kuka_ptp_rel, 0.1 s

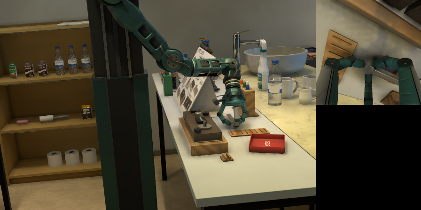R joints -104 31 53 -38 -97 -73, 41 449 830, 0 0 -100, -100 6 0, 24, tips 0 -20 136, 18 10 137, -17 10 136. Torso joints 758. Base. Camera 1623 57 1373, -96 5 -26, 7 100 -7

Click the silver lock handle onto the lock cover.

GRIP(22.6)
SET_middle({middle_x 1.0, middle_y -0.5, middle_z 0.0})
